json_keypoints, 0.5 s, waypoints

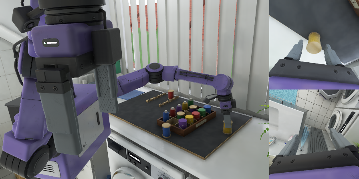R 403 -410 494, 0 0 -100, 0 100 0, 94. L 645 435 71, 17 0 -99, 3 100 0, 64. Base. Camera 546 -631 622, -32 89 -33, 95 31 -7
{"right": {"points": [403.4, -409.8, 614.1, 403.0, -466.6, 494.0, 403.3, -352.6, 494.2]}, "left": {"points": [625.2, 435.4, 189.6, 646.5, 477.1, 71.3, 644.3, 392.7, 71.2]}, "base": [0.0, 0.0, 0.000]}

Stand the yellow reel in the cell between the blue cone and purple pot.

{"right": {"points": [403.5, -409.7, 614.1, 403.1, -466.5, 494.0, 403.4, -352.5, 494.2]}, "left": {"points": [625.6, 435.2, 188.5, 646.2, 457.1, 70.2, 645.4, 412.6, 70.2]}}
